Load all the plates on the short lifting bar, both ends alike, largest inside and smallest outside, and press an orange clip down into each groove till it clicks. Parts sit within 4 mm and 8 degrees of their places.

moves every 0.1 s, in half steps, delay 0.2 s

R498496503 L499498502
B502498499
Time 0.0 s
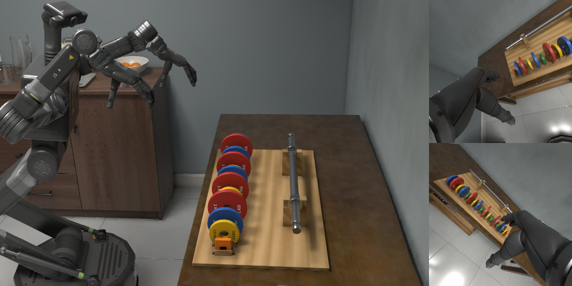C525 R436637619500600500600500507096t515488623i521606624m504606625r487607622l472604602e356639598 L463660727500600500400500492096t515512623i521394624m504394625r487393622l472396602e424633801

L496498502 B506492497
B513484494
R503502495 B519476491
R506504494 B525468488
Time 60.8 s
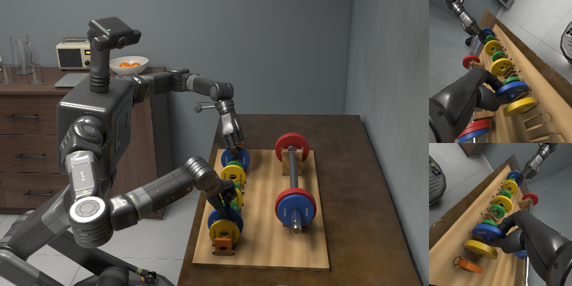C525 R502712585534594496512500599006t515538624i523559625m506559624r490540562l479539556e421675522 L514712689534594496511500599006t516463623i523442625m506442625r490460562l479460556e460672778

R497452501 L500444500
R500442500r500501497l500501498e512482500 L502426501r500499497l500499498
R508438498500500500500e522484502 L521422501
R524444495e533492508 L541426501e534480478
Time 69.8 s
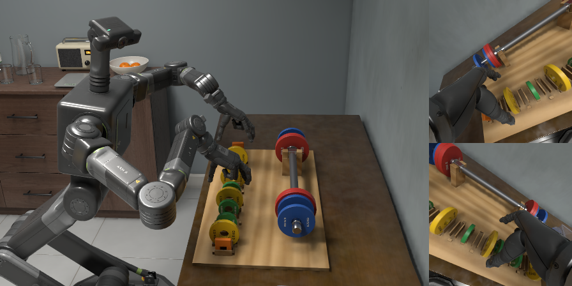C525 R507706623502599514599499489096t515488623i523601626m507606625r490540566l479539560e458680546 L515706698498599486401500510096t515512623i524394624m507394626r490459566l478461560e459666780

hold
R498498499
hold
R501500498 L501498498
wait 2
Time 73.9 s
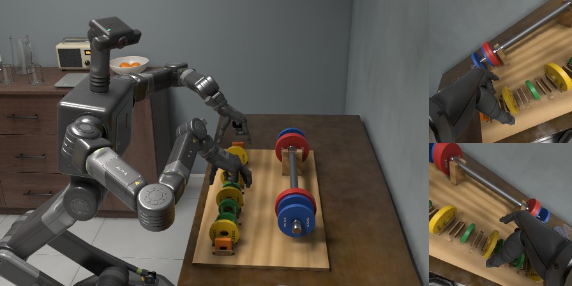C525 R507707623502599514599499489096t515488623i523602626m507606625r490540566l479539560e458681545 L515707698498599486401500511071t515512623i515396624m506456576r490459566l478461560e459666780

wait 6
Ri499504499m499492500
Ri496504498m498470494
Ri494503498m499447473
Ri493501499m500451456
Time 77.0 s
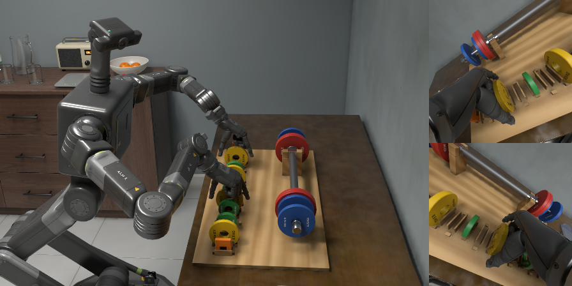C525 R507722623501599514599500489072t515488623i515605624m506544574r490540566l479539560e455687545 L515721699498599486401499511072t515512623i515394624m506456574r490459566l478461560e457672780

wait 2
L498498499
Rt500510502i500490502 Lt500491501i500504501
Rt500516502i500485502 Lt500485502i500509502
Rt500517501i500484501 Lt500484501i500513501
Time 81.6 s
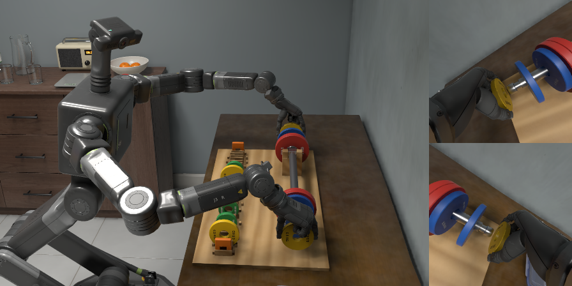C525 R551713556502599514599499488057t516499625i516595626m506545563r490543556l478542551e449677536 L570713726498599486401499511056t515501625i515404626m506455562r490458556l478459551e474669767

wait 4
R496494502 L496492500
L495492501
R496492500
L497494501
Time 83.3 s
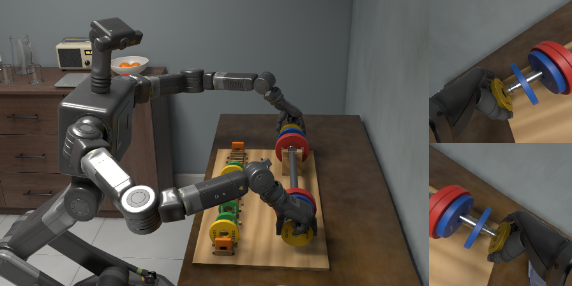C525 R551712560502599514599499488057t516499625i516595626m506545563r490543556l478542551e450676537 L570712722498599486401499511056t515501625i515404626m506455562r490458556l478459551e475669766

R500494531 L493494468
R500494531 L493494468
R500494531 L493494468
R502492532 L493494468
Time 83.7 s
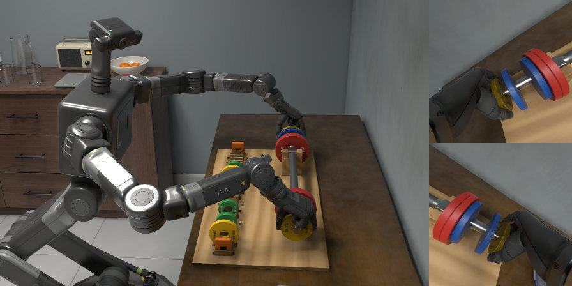C525 R552713567502599514599499488057t516499625i516595626m506545563r490543556l478542551e452677538 L569712715498599486401499511056t515501625i515404626m506455562r490458556l478459551e477669764

R500492531 L494494471e510494487
R500494535 L494494466
R502494536 L492494463t505465498r500499499
R503494534502498501500 L493494465
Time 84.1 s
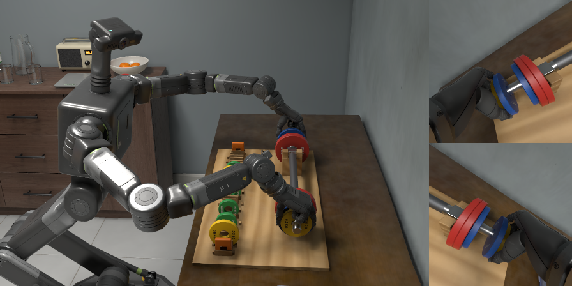C525 R553712573502599514599500488056t514499624i515595626m506545563r490543556l478542551e454677541 L568712709498599486401499511056t513501624i514404626m506455562r490458556l478459551e479669762

R501492529 L494494471
R499492518 L495494481
R498494511 L496494488
hold
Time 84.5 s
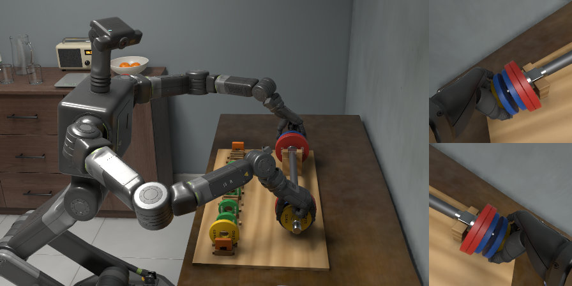C525 R553712578501599514599500488057t514499624i515595626m506545563r490543556l478542551e456677543 L568712703498599486401499511056t514501624i514404626m506455562r490457556l478459551e480669760

hold
hold
R497492501
hold
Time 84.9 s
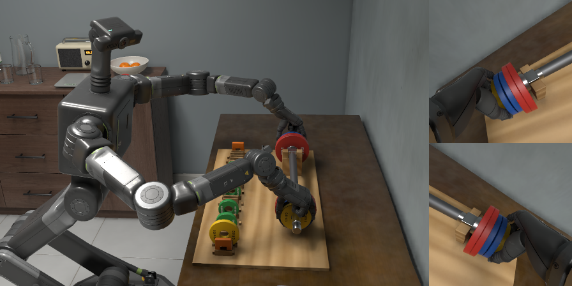C525 R553713579501599514599500489057t515499624i515595626m506545563r490543556l478542551e457677543 L567712702498599486401499511056t515501625i515404626m506455562r490457556l478459551e480669759

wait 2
R497494501t502523501i501477501 L497494501t502476500i501521501
Rt500505501i500495501 Lt500495501i500505501
R497492501t500499500i500501500 L497492501t500501500i500499500
R497488498t500499500i500501500 L497488501t500501500i500499500
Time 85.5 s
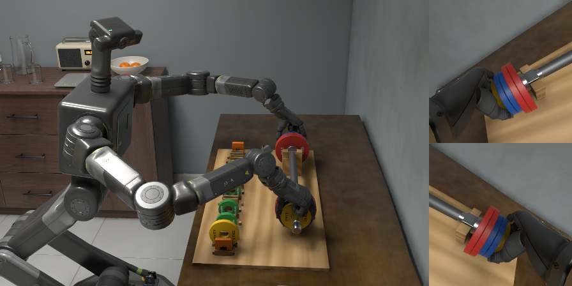C525 R553712580502599514599500489058t516498625i515595626m506545563r490543556l478542551e457677543 L567712702498599486401499511057t516501625i515404626m506455562r490457556l478459551e480669759

R496480495t500499500i500501500 L499476506t500501500i500499500
R496474491t500498500i500501500 L497462512t500502500i500498500
R495464481t500494499i500506499m500499503r500499502l500499501 L497448517t500507499i500494499m500501503r500501502l500501502
R490460473t500492499i500507499m500499507r500496504l501497503 L492442514t500508499i500494499m500501506r500502506l501503503
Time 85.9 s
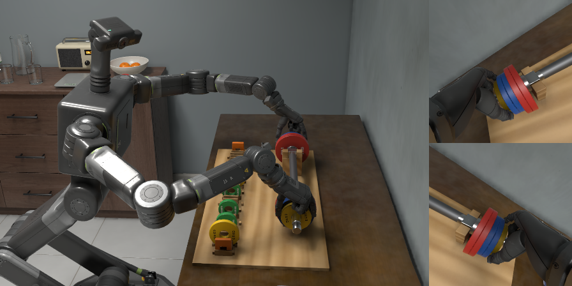C525 R553709579502599514599500489061t515496624i515598625m506545563r490543556l478542551e457676543 L567708703498599486401500511061t515504624i515401625m506455562r490457556l478459551e480668760

R481464473m500498507r500499505l501498505 L480440502r500501504l500502505
R470470475i500502499m500500506r500499503 L463444485m500500506
R456476481m500500505r500501504l500500502 L443450466t500501500m500500506r500501505l500500502e493476512
R443482487r500501503l500500502e459488464 L427456450i500499500m500500505r500501505l501500502
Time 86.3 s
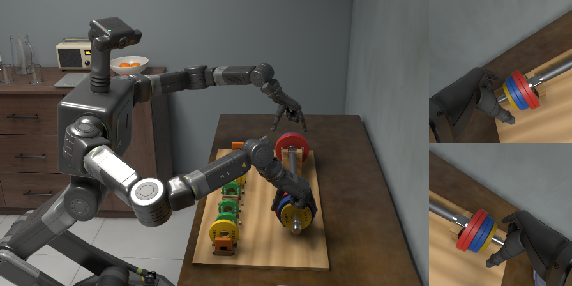C525 R550702573502599514599500489070t515488623i515603625m506543570r490541561l479539555e454673539 L564696704498599486401500511071t515511623i515395624m506456569r490459560l478461555e479663762

R426490495r500501503e446494461 L416472441m500500503r500501505
R417494502r500500502l500500502e441498462 L415490435r500500502l501500502
R412500508500500500500l500500502 L416506434
R412502511r500499501 L418516435l500500502
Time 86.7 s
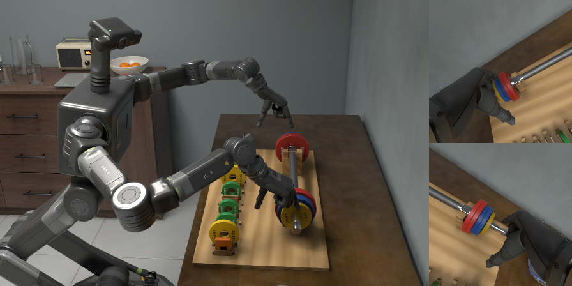C525 R535699572502599514599499489070t515488623i515602625m506543574r490542564l478539557e442672531 L547690691499599486401500511072t516512623i515394624m506456574r490460566l479461558e478660764

R414502512r500499501 L419520433
R417502511l501500501 L421520434
R421504511r500499501 L419522433500500500500
R428506511 L421524437e525506466
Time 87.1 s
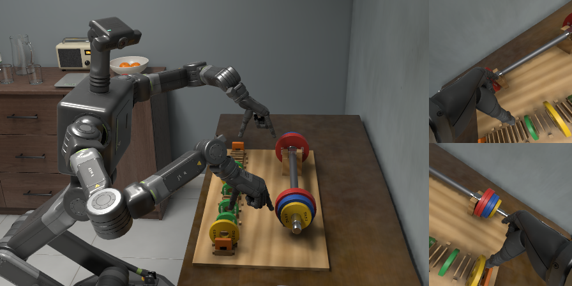C525 R517700574503599514599499488070t515488623i515602625m506543574r490541565l478539559e429671524 L530694677498599486401500511072t515512623i515394624m506456574r490460566l478461559e480662760

R438508510 L429524444
R453510509 L441524451
R468516507 L456528464
R482522503 L471530478
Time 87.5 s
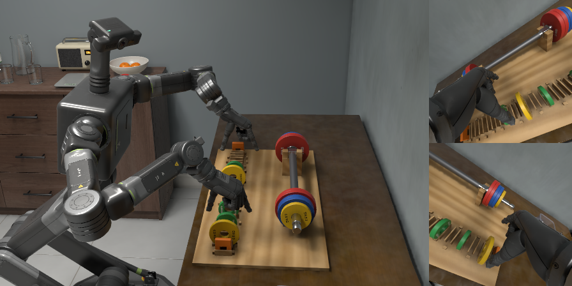C525 R504702575502599514599499488070t515488623i515602625m506543574r490540566l479539559e418669521 L515700664499599486401500511072t515512623i515394624m506456574r490460566l478461560e486664752

R492518502 L486526492
R496512502 L494520499
R498506503
L499502502
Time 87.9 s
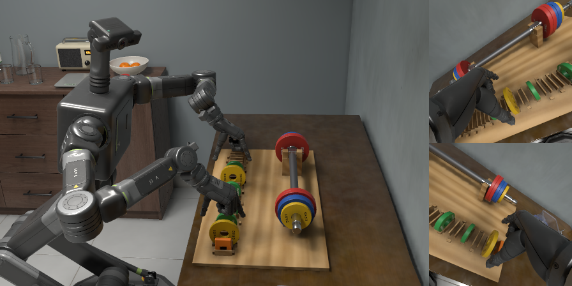C525 R501707575502599514599500489070t515488623i515602625m506543574r490540566l479539559e416669520 L511706661498599486401500511072t515512623i515395624m506456574r490460566l478461560e487667749

R499498502
L498498503
hold
hold
L501498503
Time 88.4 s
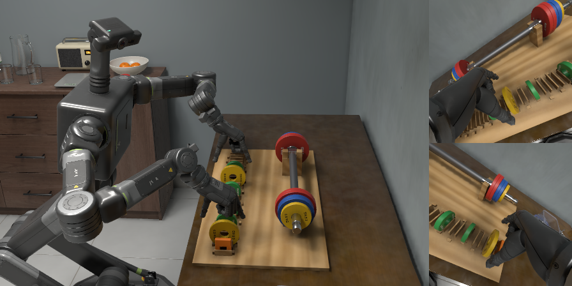C525 R501707576502599514599500489070t515488623i515602625m506543574r490540566l479539559e416669520 L511706661498599486401500511072t515512623i515395624m506456574r490460566l478461560e487668749

R501498503
hold
L498498503
hold
hold
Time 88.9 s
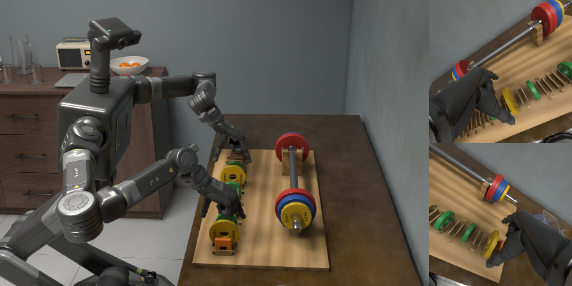C525 R502707576502599514599500489070t515488623i515602625m506543574r490540566l479539559e416670520 L511706661498599486401500511072t515512623i515395624m506456574r490460566l478461560e487668750

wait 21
R496512502 L499514502
R496528502 L499530502
R496542502499500502500 L497546501e496520502
R499548502 L497550501
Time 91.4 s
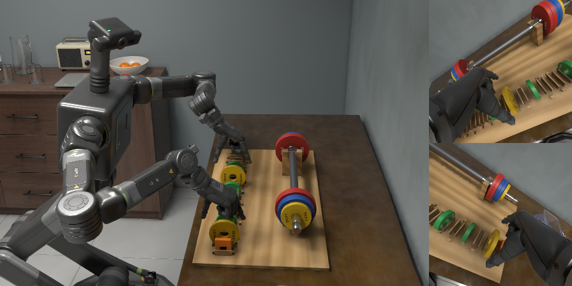C525 R501711576502599514599500489070t515488623i515602625m506543574r490540566l479539559e416670520 L511710661498599486401500511072t515512623i515395624m506456574r490460566l478461560e486670750

R499546502 L499550502
R499538502 L499542502
R499526502 L499528502
R498516503e500500500 L499516502
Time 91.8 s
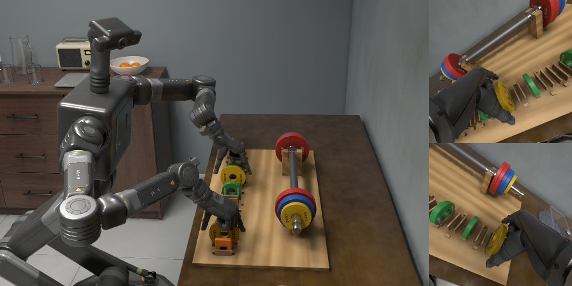C525 R501720576501599514599500489070t515488623i515602625m506543574r490540566l479539559e415673521 L511720661498599486401500511072t515512623i515395624m506456574r490460566l478461560e485675750

R499508502m500500501e501494498 L499508502
Ri500504499e501494498
R497498501i500505498
Ri500504499
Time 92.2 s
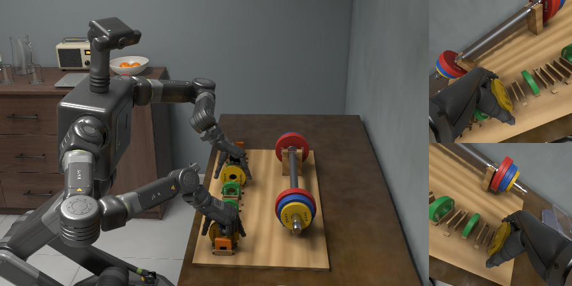C525 R501723576501599514599500489071t515488623i515603625m506543574r490540566l479539559e415672521 L511723661498599486401500511072t515512623i515395624m506456574r490460566l478461560e485676750

Rt500507501i500497501 Lt499493501i500502501
Rt500513501i500490502 Lt500487502i500508502
Rt500516501i500488502 Lt500485501i500511502
Rt500513500i500501500 Lt500488500i500512501
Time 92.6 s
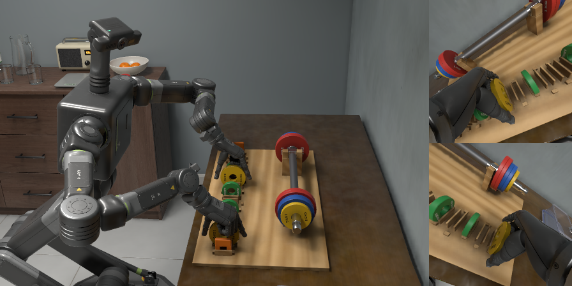C525 R501723576501599514599500489063t515495624i515602625m506543575r490540566l479539559e415672521 L511723661498599486401500511064t515505624i515398625m506456574r490460566l478461560e485676750

Rt500512502i500490502m500500498r500500499l500500499 Lt500495501i500505501
Rt500523501i500476503m500500497r500500497l500500497 Lt501483502i501517503m500500498r500499498l501499498
Rt501533500i501463503m500500497 Lt501471500i501530502m500500497r500500497
Rt501536499i501467502m500500497r500500497l501500497 Lt501466499i501533501m500500497l501500497
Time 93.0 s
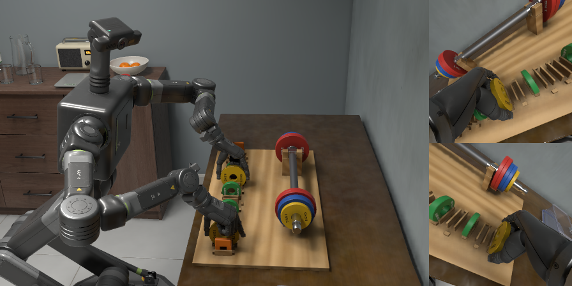C525 R501723576501599514599500489060t515497624i515600626m506544573r490540565l479539558e415672521 L511723661498599486401500511058t515502625i515403626m506456573r490460566l479461559e485676750

Ri501470502m500500497r500500497l501501498 Lt501465499i501532500m500500497r500500497l501500498
Rm500500497r500500497l501501498 Li502532500m500500497r500500497l500500498
Rm500500497r500500497l500500498 Lm500500497r500500497l500500498
Lm500500497r500500497l500500498
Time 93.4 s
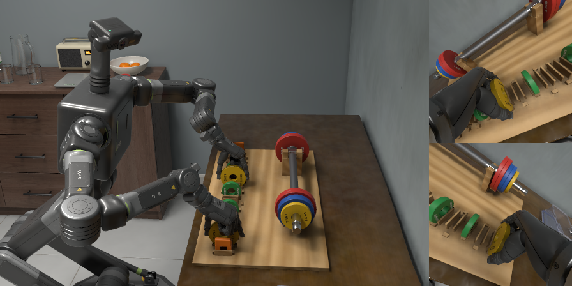C525 R502723576502599514599500489060t515495624i515597626m506544569r490540561l479540555e415672521 L511723661498599486401500511056t515501625i514405626m506456569r490460562l479460556e485676750

Ri501471502m500500497r500501497l500500498 L498496503
R495492504 L498482503m500500497r500499497l500499498
R495482504m500500497l500501498 L499466502
R496466502t502537500m500500497r499501499 L500446500t502466499m500500497l500499498
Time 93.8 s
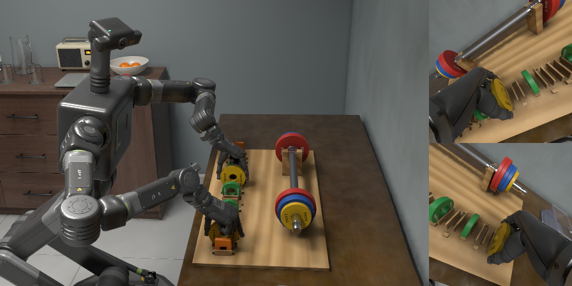C525 R502722576501599514599500488060t515495624i515597626m506544566r491541558l479540553e415672521 L511722661498599487401499511056t515501625i515405626m506456566r490460559l479460554e485676750

R497454501 L501434505498500499500e505464503
R500448500i501474502m500501498r499501499l500501499 L511434521m500499498r500499499l500499499e496460519
R508452498 L525444540e485466533
R517460494 L539454563e470474550
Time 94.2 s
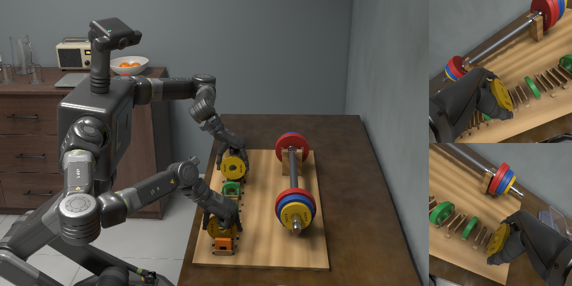C525 R501715576501599514599500489061t515493624i515594627m506544563r490541557l478541551e415670520 L512711662498599486401500511056t515502625i515405626m506456563r490459557l478459552e485669752

R529466490t503540500i501476501r500502499 L551460582r499499499e458478563
R541470482 L555468591e451482566
R548478475 L553478595e450488561
R554488465 L553484599e448492555
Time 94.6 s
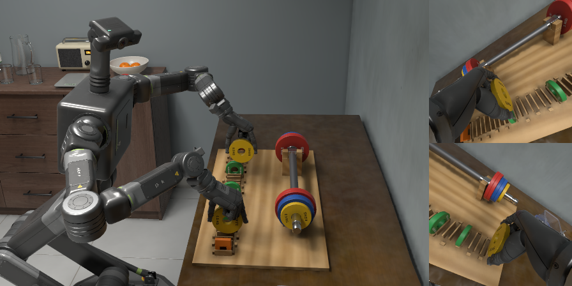C525 R508709573501599514599500489062t515493624i516594627m506545562r490543556l478542551e420670521 L522703678498599486401500511057t515502625i515405626m506455562r490458556l478458551e477665764

R558492458 L551486598e452492546
R558498453 L553488599e456494539
R558500453 L554490597e464494530
R558502453 L559494593e473496521
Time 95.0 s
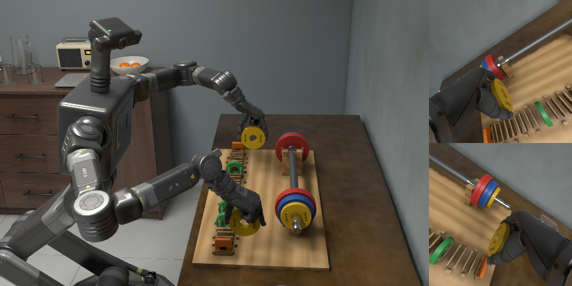C525 R520708564501599514599501489062t515493624i516594627m506545562r490543556l478542551e426671523 L534701699498599486401500511057t515502625i515405626m506455562r490458556l478458551e466663775

R561502457 L562496591
R563504465 L565500586
R562504474i500476501 L565504578
R558504481499500497500 L564510564
